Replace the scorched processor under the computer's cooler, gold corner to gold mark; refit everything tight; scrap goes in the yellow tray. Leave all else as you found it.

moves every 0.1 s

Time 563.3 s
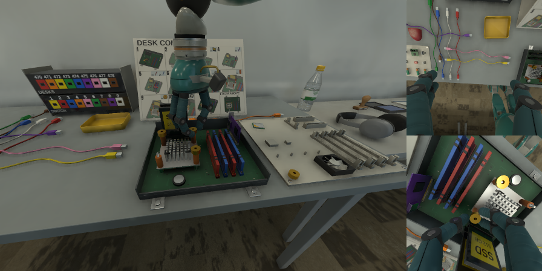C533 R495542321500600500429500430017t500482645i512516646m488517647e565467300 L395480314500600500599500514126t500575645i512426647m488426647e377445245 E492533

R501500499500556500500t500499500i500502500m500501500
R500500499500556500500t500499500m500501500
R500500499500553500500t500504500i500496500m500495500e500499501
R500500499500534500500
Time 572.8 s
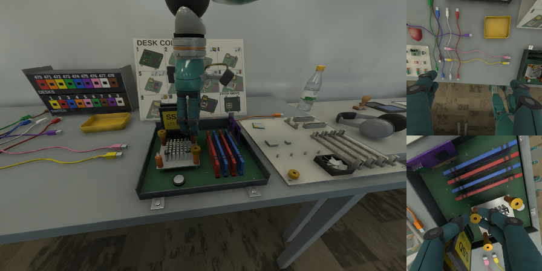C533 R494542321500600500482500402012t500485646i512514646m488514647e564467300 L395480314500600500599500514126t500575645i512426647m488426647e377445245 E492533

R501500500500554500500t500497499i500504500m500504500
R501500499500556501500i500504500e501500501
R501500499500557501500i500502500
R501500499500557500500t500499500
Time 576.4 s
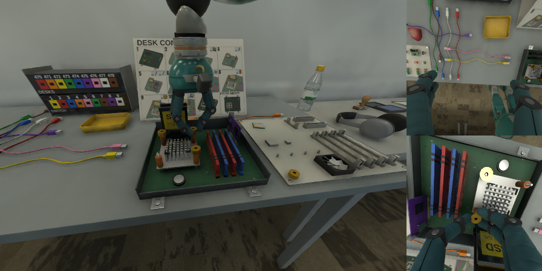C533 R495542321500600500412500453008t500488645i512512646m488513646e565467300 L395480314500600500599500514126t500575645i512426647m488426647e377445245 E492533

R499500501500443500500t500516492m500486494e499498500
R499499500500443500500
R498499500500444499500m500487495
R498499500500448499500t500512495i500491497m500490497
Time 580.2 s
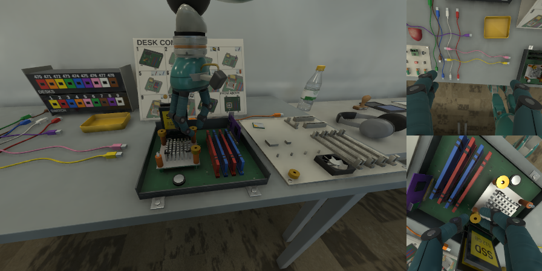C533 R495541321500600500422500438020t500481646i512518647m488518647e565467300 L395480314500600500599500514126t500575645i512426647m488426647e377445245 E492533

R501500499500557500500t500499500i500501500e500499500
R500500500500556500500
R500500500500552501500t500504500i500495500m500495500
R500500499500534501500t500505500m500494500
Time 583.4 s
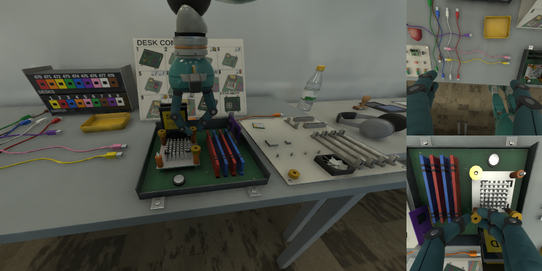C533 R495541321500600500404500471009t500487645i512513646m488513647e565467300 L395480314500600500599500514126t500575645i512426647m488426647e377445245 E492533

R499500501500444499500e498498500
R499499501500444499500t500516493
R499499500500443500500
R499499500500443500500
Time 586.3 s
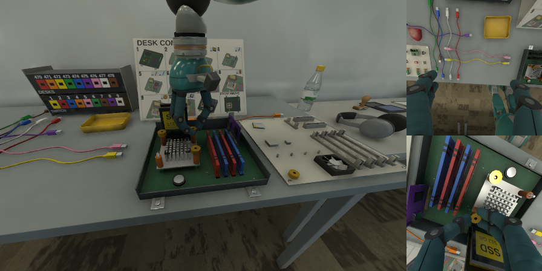C533 R495541321500600500423500436008t500487645i512512646m488512646e565467300 L395480314500600500599500514126t500575645i512426647m488426647e377445245 E492533

R499500500500443500500
R499500500500443500500
R499499500500447499500t500511495i500491497m500490497e498498501
R499500500500466499500t500504498i500497499m500497499
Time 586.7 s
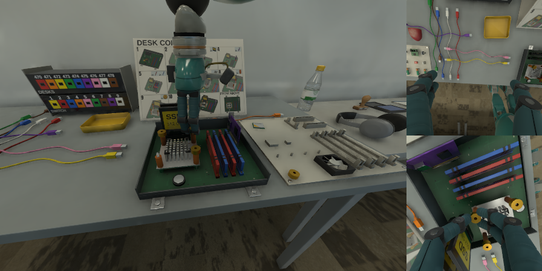C533 R494541321500600500491500400008t500487645i512512646m488512647e564467300 L395480314500600500599500514126t500575645i512426647m488426647e377445245 E492533

R500500499500491500500t500499500i500501500m500501500
R501500500500521500500t500498500i500502500m500502500
R501500500500543500500t500497500i500503500m500503500
R501500500500553501500t500497500i500504500m500503500e500499500
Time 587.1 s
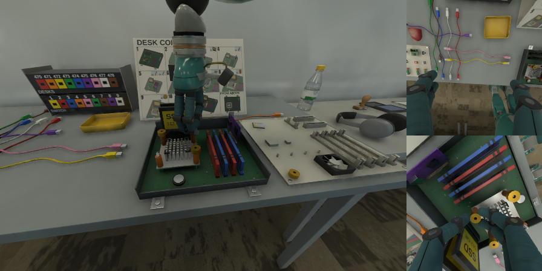C533 R494541321500600500464500407013t500484645i512514646m488514647e565467300 L395480314500600500599500514126t500575645i512426647m488426647e377445245 E492533

R501500499500555501500
R501499499500555500500m500503500
R500500499500552500500t500503501i500496501m500495500
R500500500500533500500t500504501e500498500
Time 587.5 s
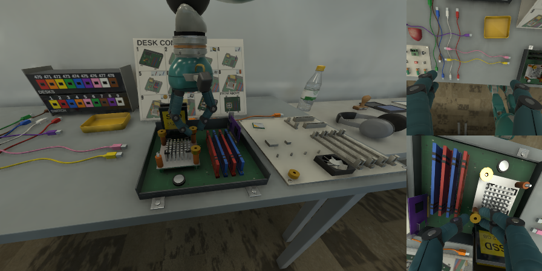C533 R495541321500600500408500460017t500483645i512517647m488516647e565467300 L395480314500600500599500514126t500575645i512426647m488426647e377445245 E492533

Rt500505500i500495500
Rt500501500i500494500m500499500
Rt500502499i500498499m500498499
Rt500508496i500494497m500493497
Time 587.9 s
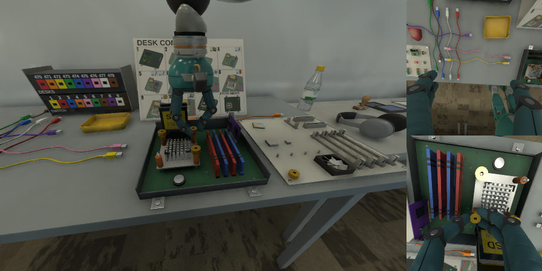C533 R495541321500600500405500470012t500485646i512513648m488514647e565466300 L395480314500600500599500514126t500575645i512426647m488426647e377445245 E492533

Rt500514494i500490496m500488496
Rm500489496
hold
R500500500500497500500i500491496
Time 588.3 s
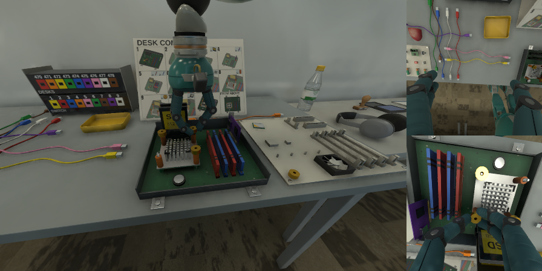C533 R495541321500600500405500469008t500487645i512512647m488512647e565466300 L395480314500600500599500514126t500575645i512426647m488426647e377445245 E492533

R500500500500478500500
R499499501500457500500
R499498501500447500500i500490496m500489495
R499499501500445499500t500514494i500489496m500488495e499497500
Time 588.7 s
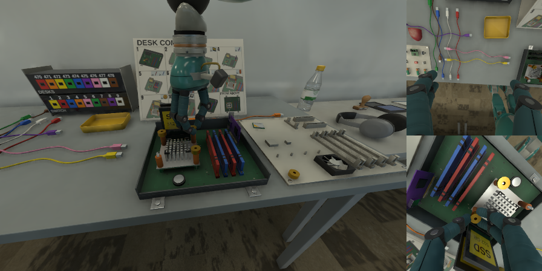C533 R494541321500600500440500420008t500487645i512512647m488512647e565467300 L395480314500600500599500514126t500575645i512426647m488426647e377445245 E492533

R499499500500445499500t500516493i500488495m500486494
R499499500500449500500i500487494
R500499500500468500500
R500500500500488500500
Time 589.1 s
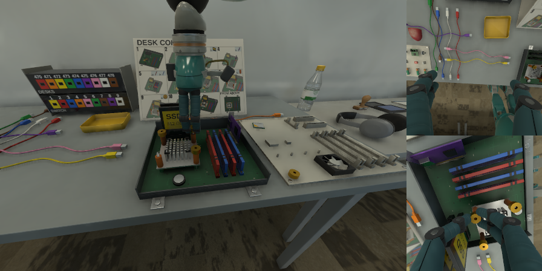C533 R494540321500600500495500400008t500487645i512511646m488512647e565467300 L395480314500600500599500514126t500575645i512426647m488426647e377445245 E492533

Rt500514494i500490496m500488495
Rt500511496i500492497m500490496
R500499500
R500492500
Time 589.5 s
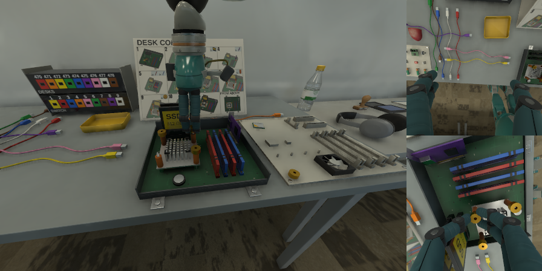C533 R494540321500600500495500400008t500486645i512511646m488512647e565467300 L395480314500600500599500514126t500575645i512426647m488426647e377445245 E492533

R502485499500501500500t500512495
R511484497500506500500
R522488494500513500500e523488498
R533493490500524500500e534489495
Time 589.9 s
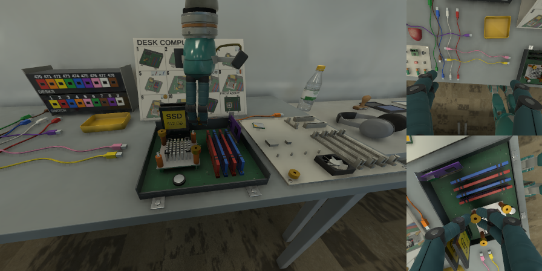C533 R501534319500600500482500402008t500487645i512511646m488512647e570463300 L395480314500600500599500514126t500575645i512426647m488426647e377445245 E492533

R541497487500533500500e541492492
R548500485500538500500e547494489
R551501485500539500500e549494485
R551500485500539500500e548494481
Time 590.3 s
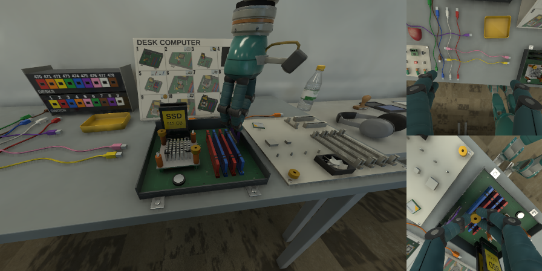C533 R521534313500600501432501426008t500487645i512511646m488512647e589460295 L395480314500600500599500514126t500575645i512426647m488426647e377445245 E492533

R550500485499539500500t500513495i500491497m500489496e546493478
R549503484499541501500t500512495i500492497m500490496e544494475
R545506486500540500500
R538512489500530500500i500491496
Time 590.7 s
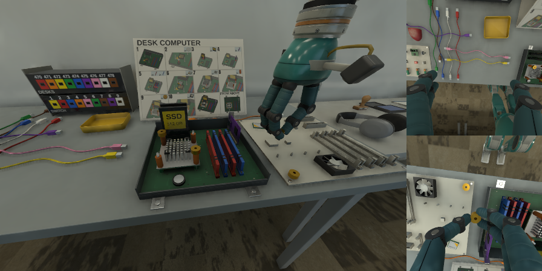C533 R541535306500600501403500476008t500487645i512512647m488512647e608457285 L395480314500600500599500514126t500575645i512426647m488426647e377445245 E492533

R528523491499518500500
R516532495499508500500
R506537499
R500530501
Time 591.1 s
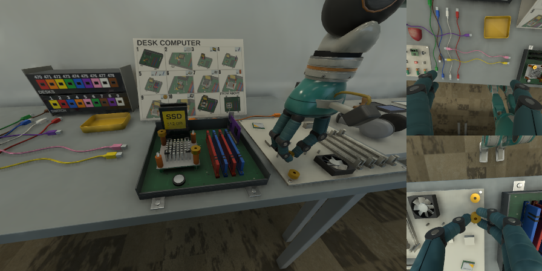C533 R547549304500600499401500486008t500487645i512512646m488512647e613463281 L395480314500600500599500514126t500575645i512426647m488426647e377445245 E492533

R499520500
R500512500
R500509500
hold
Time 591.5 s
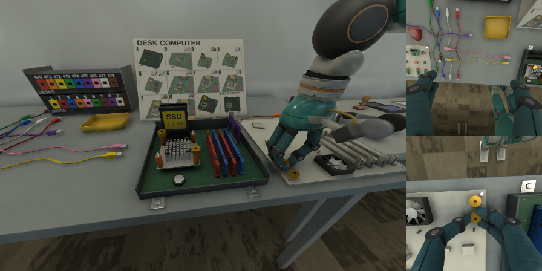C533 R547554304500600500401500486008t500487645i512512646m488512647e612466282 L395480314500600500599500514126t500575645i512426647m488426647e377445245 E492533

R500501500
Rt500513495m500489496
Rt500512495i500492497m500490496
Rt500509496i500494498m500492497
Rt500503499i500498499m500497499
R500501500500501500500t500499500i500501500m500501500
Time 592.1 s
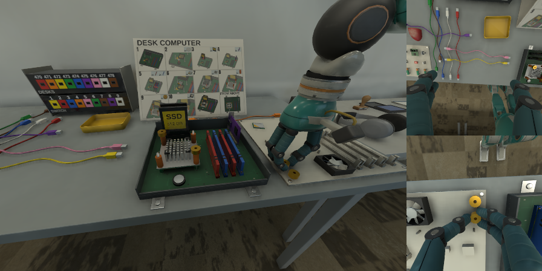C533 R547554304500600500401500486009t500486646i512512646m488512647e612467282 L395480314500600500599500514126t500575645i512426647m488426647e377445245 E492533

Rt500498500i500502500m500502500
Rt500497500i500503500m500503500
Rt500496500i500504500m500504500
R500500500t500493500i500507500m500507500
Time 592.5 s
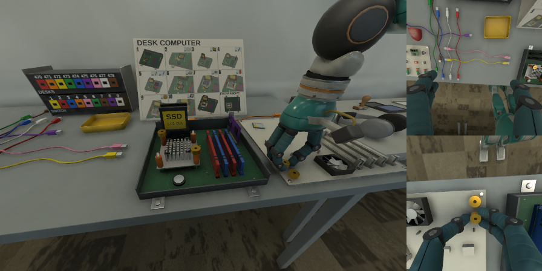C533 R547554304500600500401500487015t500484645i512515646m488515647e612467282 L395480314500600500599500514126t500575645i512426647m488426647e377445245 E492533

Rt500493500i500507500m500507500
R500498500t500494500i500505500
R500491500t500499500i500501500m500501500
R499482500t500501500m500499500e501487499
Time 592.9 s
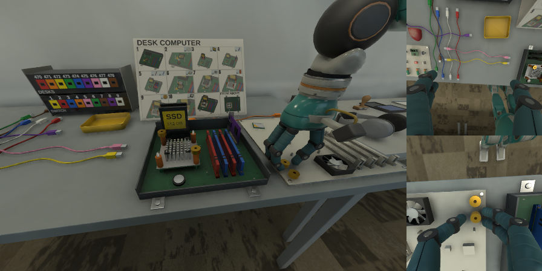C533 R547553304500600500401500487028t500477645i512521646m488521647e613466282 L395480314500600500599500514126t500575645i512426647m488426647e377445245 E492533

R499470500t500502500
R499462500
R493465499
R487473499500504500500
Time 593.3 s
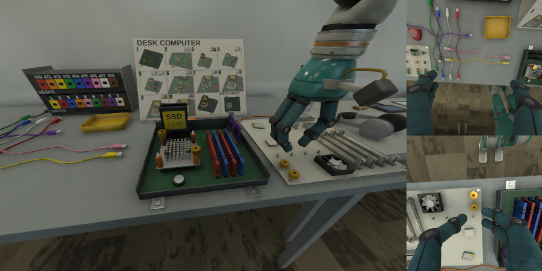C533 R546539304499600500401500487025t500479645i512520646m488520647e613458281 L395480314500600500599500514126t500575645i512426647m488426647e377445245 E492533

R483484499500522500500
R481492499500541500500e486497511
R477497499500550500500
R472498499500552501500
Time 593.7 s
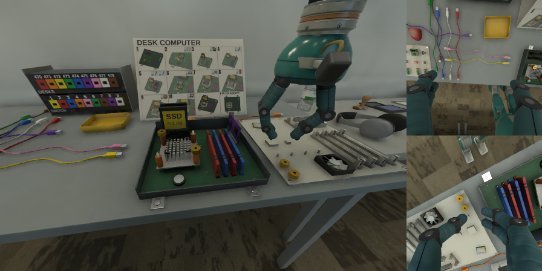C533 R538534304500600500407500536025t500479645i512520646m488520647e607457285 L395480314500600500599500514126t500575645i512426647m488426647e377445245 E492533

R469499499500553501500
R468500498500554501500e472504516
R467500498500553501500e471502515
R467500498500553501500
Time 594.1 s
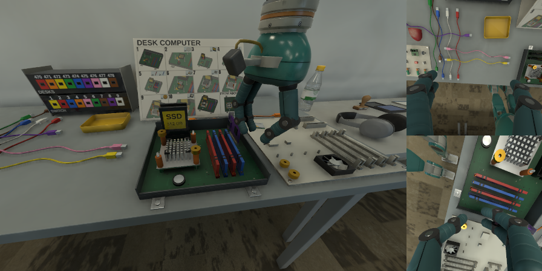C533 R526534303500600500451500587025t500479645i512520646m488520647e596459292 L395480314500600500599500514126t500575645i512426647m488426647e377445245 E492533

R468501498500553500500
R468500498501553500500
R468500498501553501500e471503510
R470500498500553501500e473502508
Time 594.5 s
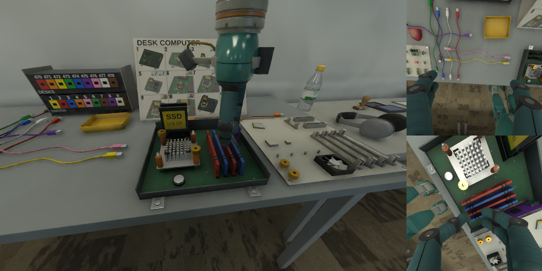C533 R510534302500600500535500594025t500479645i512520646m488520647e583461297 L395480314500600500599500514126t500575645i512426647m488426647e377445245 E492533

R475501498500553501500e476502506
R479501499500549501500
R480503499500537501500
R480506499500523500500
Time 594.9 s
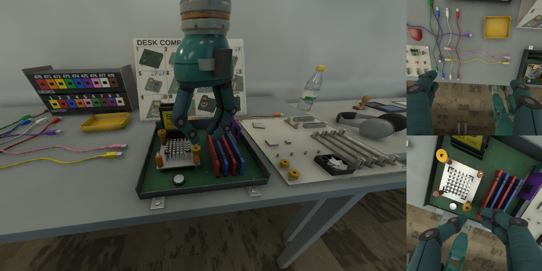C533 R500534302500600500587500550025t500479645i512520646m488520647e573462299 L395480314500600500599500514126t500575645i512426647m488426647e377445245 E492533

R486511499501511500500
R494516500
R499516500
R500512500
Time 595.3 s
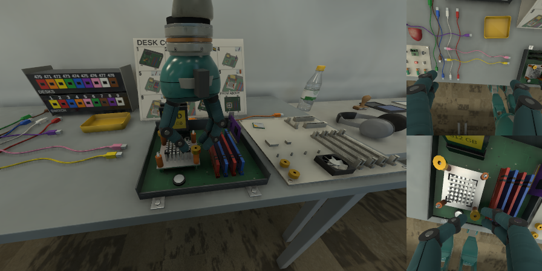C533 R496540302500600500591500541025t500479645i512520646m488520647e569466300 L395480314500600500599500514126t500575645i512426647m488426647e377445245 E492533

R500507500
hold
hold
hold
Rt500505500i500495500m500495500
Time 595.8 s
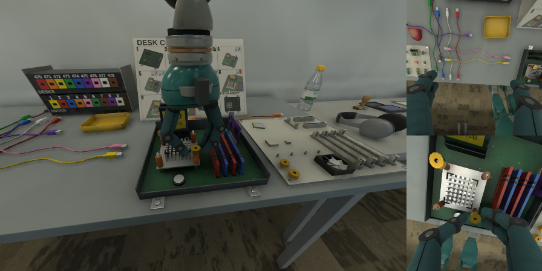C533 R496542302500600500591500541025t500479645i512520646m488520647e569467300 L395480314500600500599500514126t500575645i512426647m488426647e377445245 E492533

hold
R500500500499500500500t500505500i500495500m500495500
Rt500505500i500495500m500495500
Rt500505500i500495500m500495500
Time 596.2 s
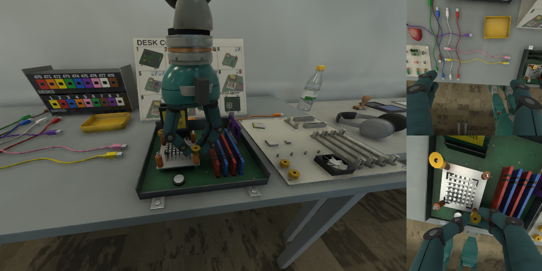C533 R496542302500600499591500541012t500485646i512514647m488514647e569467300 L395480314500600500599500514126t500575645i512426647m488426647e377445245 E492533

R500500500500498500500t500499500i500495500m500495500
R500500499500483500500t500503499i500498499m500497499
R501500499500466500500t500510496i500494497m500493497e500496500
R500500499500458500500t500517493i500490495m500489495
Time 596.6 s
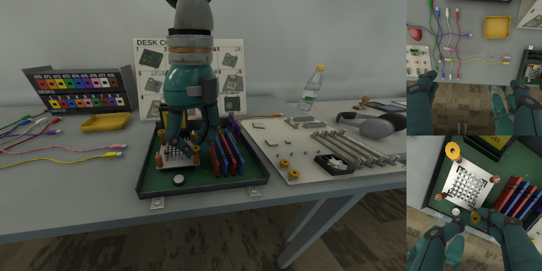C533 R496542301500600500573500569009t500486645i512513646m488512646e569467300 L395480314500600500599500514126t500575645i512426647m488426647e377445245 E492533

R500500500500457500500t500517492i500487495m500489495
R501500500500457500500t500517492i500487495m500488495
R501499500500460500500
R500500500500475499500
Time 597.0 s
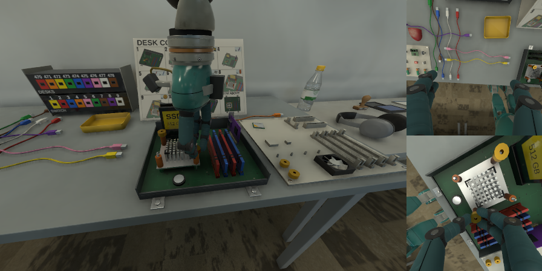C533 R497542301500600500527500596008t500487645i512512646m488512646e569467300 L395480314500600500599500514126t500575645i512426647m488426647e377445245 E492533

R500500500500491500500
R500499500500498500500
hold
hold
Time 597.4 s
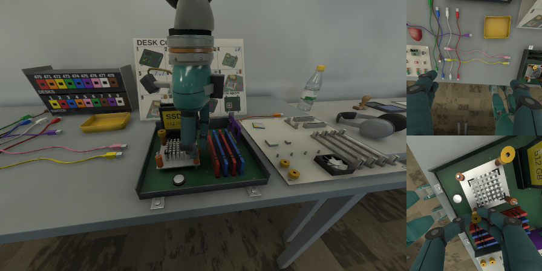C533 R497542301500600500518500598008t500487645i512512646m488512646e569466300 L395480314500600500599500514126t500575645i512426647m488426647e377445245 E492533

R500500500500479500500e500495500
R501500500500457500500
R501499500500449500500
R501499501500448499500
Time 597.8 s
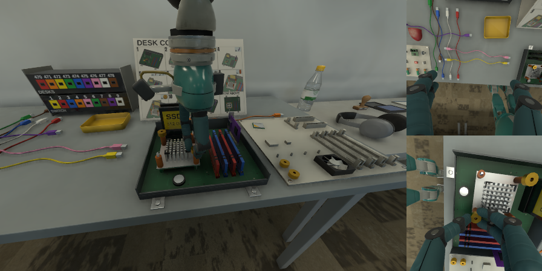C533 R497542301500600500461500592008t500487645i512512646m488512646e570465300 L395480314500600500599500514126t500575645i512426647m488426647e377445245 E492533

R501500501500447499500e499496500
R500499501500448500500
R500499501500448500500
R500500501500448499500
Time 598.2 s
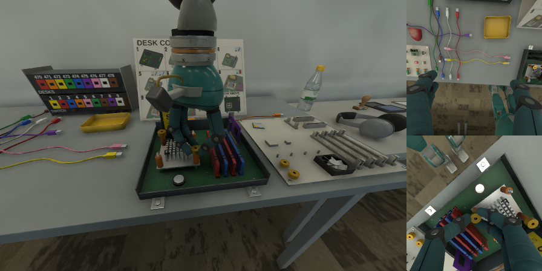C533 R497542302500600500407500538008t500487645i512512646m488512646e570465300 L395480314500600500599500514126t500575645i512426647m488426647e377445245 E492533

R500500501500448499500e499496500
R500499501500448499500
R500499501500447500500
R500500501500447500500
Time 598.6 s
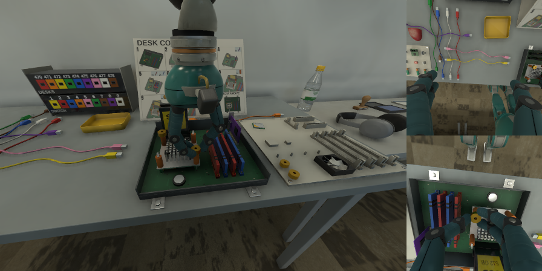C533 R497542302500600500404500472008t500487645i512512646m488512646e570464300 L395480314500600500599500514126t500575645i512426647m488426647e377445245 E492533

R499500501500448499500
R499499500500448499500e497496501
R499499500500448499500
R499499500500447500500
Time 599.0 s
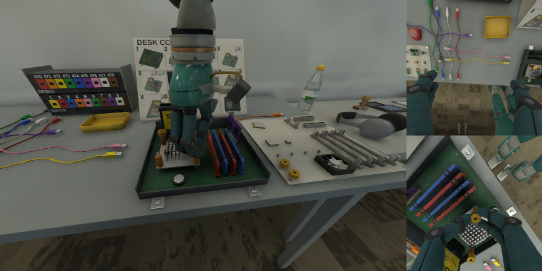C533 R497542302500600500460500408008t500487645i512512646m488512646e569463300 L395480314500600500599500514126t500575645i512426647m488426647e377445245 E492533

R499499500500448500500
R499499500500448499500e498497500
R499499499500448499500
R499500499500447499500
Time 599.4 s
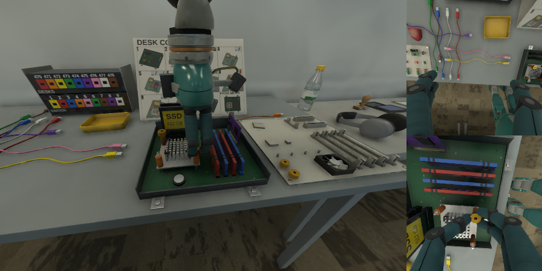C533 R497542302500600500535500406008t500487645i512512646m488512646e568463300 L395480314500600500599500514126t500575645i512426647m488426647e377445245 E492533

R500500499500447500500e499498500
R500499499500448500500
R500499499500448500500
R500500499500452499500t500512494i500490496m500491496
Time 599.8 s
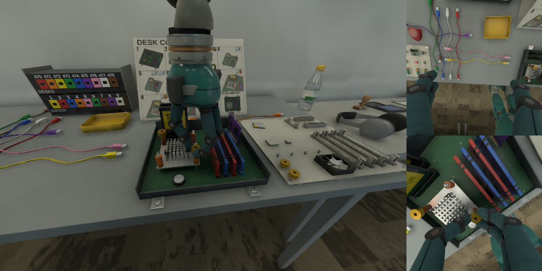C533 R496542302500600499590500457008t500487645i512512646m488512646e568462300 L395480314500600500599500514126t500575645i512426647m488426647e377445245 E492533

R500500499500469500500t500504499i500497499m500497499
R500499500500492500500t500499500i500501500m500501500
R501499501500521500500t500498500i500502500m500502500e500497500
R501500501500543500500t500497500i500503500m500503500
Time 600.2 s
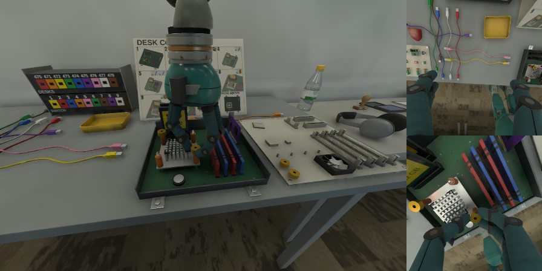C533 R496542302500600499592500462012t500485646i512514646m488513647e568462300 L395480314500600500599500514126t500575645i512426647m488426647e377445245 E492533

R501500501501552501500t500497500i500504500m500504500
R501500501501554501500i500504500e501500500
R501500500500554501500i500502500
R500500500499554501500t500499500m500501500
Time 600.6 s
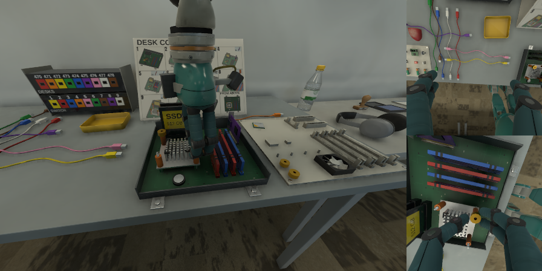C533 R497541302500600500539501408019t500482646i512518646m488517647e569462300 L395480314500600500599500514126t500575645i512426647m488426647e377445245 E492533

R501500500499555500500m500501500e500500500
R501500500500555500500t500499500i500501500
R500500500501554500500m500501500
R501501499500554501500
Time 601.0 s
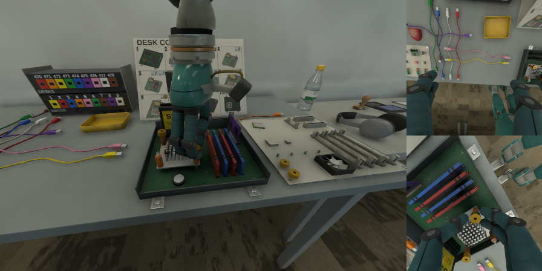C533 R497542302500600500451500413020t500481646i512518647m488518647e569463300 L395480314500600500599500514126t500575645i512426647m488426647e377445245 E492533

R501500499500554501500e501499499
R501499500500554500500
R500499500500554500500
R500501499500554501500
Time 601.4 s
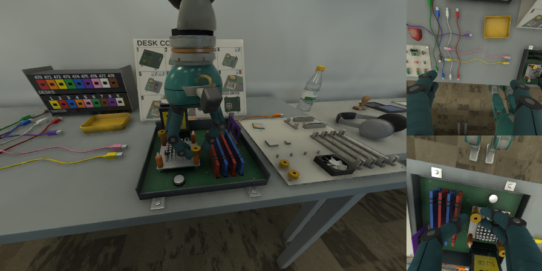C533 R497542302500600500403500474021t500481646i512519647m488518647e569464300 L395481314500600500599500514126t500575645i512426647m488426647e377445245 E492533

R500500499500554501500e501500501
R500500499500555501500
R500500499500554500500
R500499499500554500500
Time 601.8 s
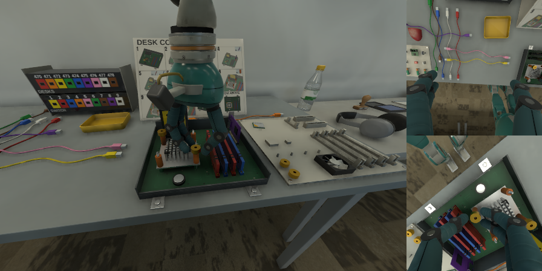C533 R497541302500600500414500552021t500481646i512519647m488518647e569464300 L395480314500600500599500514126t500575645i512426647m488426647e377445245 E492533

R499500499500554501500e500501499
R499501499500554501500
R499500500500554501500
R499501499500555500500e499501501
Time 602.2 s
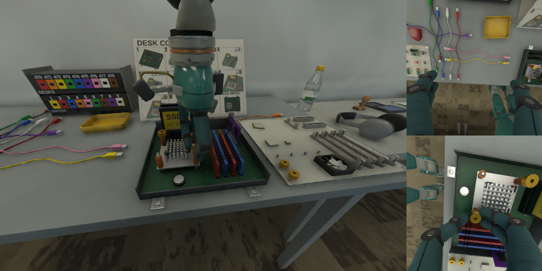C533 R497542301500600500478500597021t500481646i512519647m488518647e570466300 L395481314500600500599500514126t500575645i512426647m488426647e377445245 E492533

R499499500500555500500
R499500500500554501500
R499500501500554501500
R499500500500554500500e499500500
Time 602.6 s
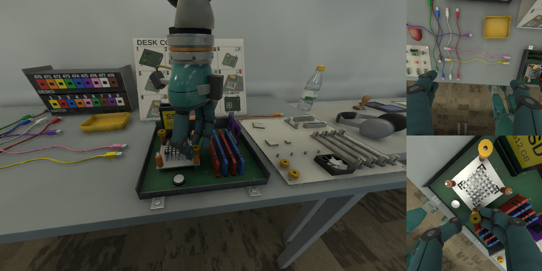C533 R496542301500600500546500589021t500481646i512519647m488518647e569466300 L395480314500600500599500514126t500575645i512426647m488426647e377445245 E492533

R499500500500554500500
R499500501500550500500t500505500i500496500m500496500
R500500501500532500500t500506500i500495500m500495500
Rt500506500i500495500m500495500
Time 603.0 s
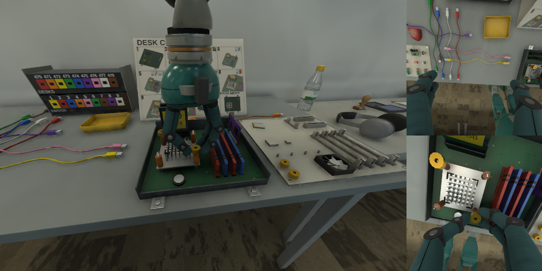C533 R496542302500600499592500540013t500485646i512515647m488515647e569467300 L395480314500600500599500514126t500575645i512426647m488426647e377445245 E492533

Rt500506500i500495500m500495500
Rt500500499i500495500m500494500
Rt500505498i500497499m500497499
Rt500512495i500493497m500493497
Rt500518492i500489495m500489494
Rt500519491i500488495m500487494
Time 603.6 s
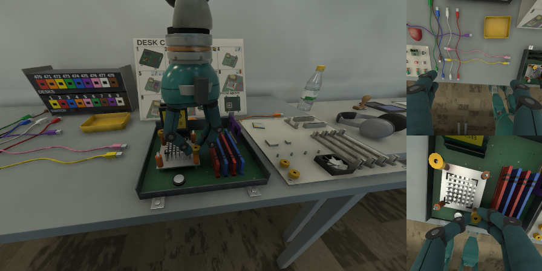C533 R496542302500600500592500540008t500487646i512512646m488512646e569467300 L395480314500600500599500514126t500575645i512426647m488426647e377445245 E492533

R501500500500497500500
R501500500500479500500i500488495
R501500499500458500500e500495500
R501500499500447500500
